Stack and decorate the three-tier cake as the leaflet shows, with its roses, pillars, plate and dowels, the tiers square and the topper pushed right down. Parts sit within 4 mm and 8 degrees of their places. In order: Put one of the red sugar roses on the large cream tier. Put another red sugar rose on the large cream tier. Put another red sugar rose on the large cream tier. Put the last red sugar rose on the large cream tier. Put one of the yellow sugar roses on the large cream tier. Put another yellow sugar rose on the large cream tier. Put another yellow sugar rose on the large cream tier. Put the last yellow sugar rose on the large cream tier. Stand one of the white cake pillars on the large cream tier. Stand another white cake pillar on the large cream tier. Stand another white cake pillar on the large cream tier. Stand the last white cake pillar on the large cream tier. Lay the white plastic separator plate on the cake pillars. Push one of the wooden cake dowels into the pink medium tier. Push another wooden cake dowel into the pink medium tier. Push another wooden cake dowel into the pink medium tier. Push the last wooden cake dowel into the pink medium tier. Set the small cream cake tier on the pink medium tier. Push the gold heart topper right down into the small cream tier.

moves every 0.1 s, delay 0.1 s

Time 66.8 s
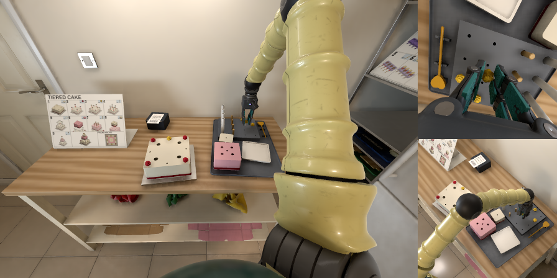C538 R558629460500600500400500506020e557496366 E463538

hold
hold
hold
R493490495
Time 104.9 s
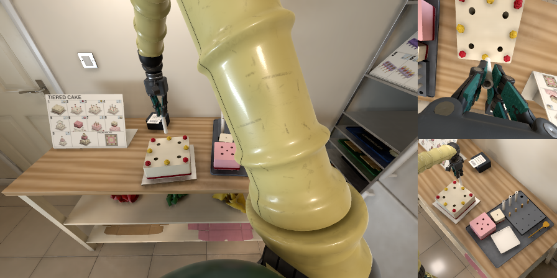C538 R446590414500600500400500506012e492472320 E463538

R483516484
R493515493
R499510498
R500503500500501500500
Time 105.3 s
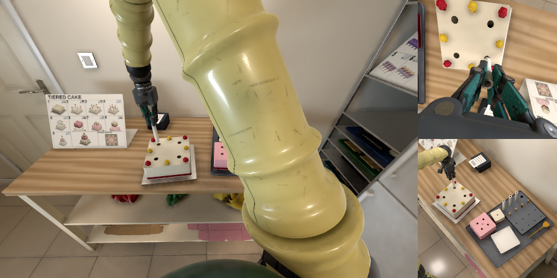C538 R438597406500600500400500505012e487474317 E463538

hold
hold
hold
hold
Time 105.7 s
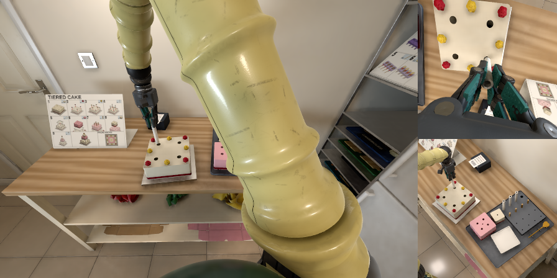C538 R438598406500600500400500506012e486474318 E463538

R500500500
R500500500
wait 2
R500500500
hold
R500502500
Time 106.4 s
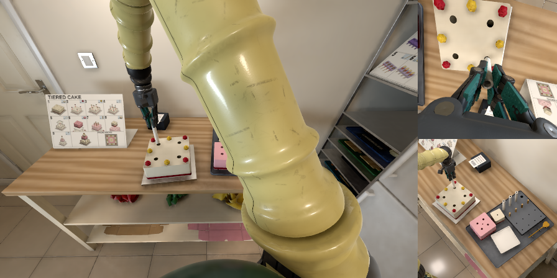C538 R438598406500600500400500506012e486474318 E463538

R501506500
R502509500
R501510500
R500514500
